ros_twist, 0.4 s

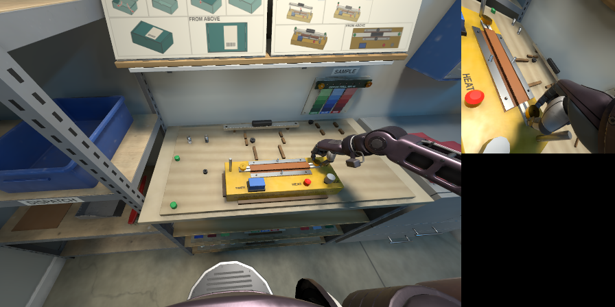R 453 -346 104, 0 0 -100, 88 47 0, 10, tips 12 23 104, 13 53 105, 5 38 53, -9 36 47, -19 35 43. Base. Camera 129 -9 542, 66 -4 -75, -7 -100 0

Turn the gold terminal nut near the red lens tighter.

twist: {linear: {x: 0.000, y: 0.000, z: 0.000}, angular: {x: 0.00, y: 0.00, z: 0.00}}
gripper: {position: 0.022}
thumb: {thumb_x: -0.010, thumb_y: -0.048, thumb_z: 0.005}
index: {index_x: -0.001, index_y: 0.046, index_z: 0.006}
middle: {middle_x: 0.000, middle_y: -0.003, middle_z: 0.010}
ring: {ring_x: 0.001, ring_y: -0.001, ring_z: 0.009}
little: {little_x: 0.002, little_y: -0.005, little_z: 0.005}
cmd_vel: {linear: {x: 0.000, y: 0.000}, angular: {z: 0.000}}
